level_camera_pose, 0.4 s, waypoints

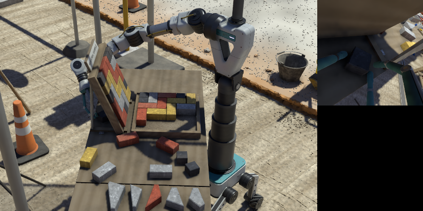R -321 1403 1896, 38 61 -69, -82 -12 -56, 54, tips 0 -69 200, 13 8 200, -13 8 200. Base. Camera 2288, 0 58 82, 100 0 0
R420851724538561431418488444054t500500500i500500500m500500500 B500500500

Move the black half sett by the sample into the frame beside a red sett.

R421853723540562433417493444054
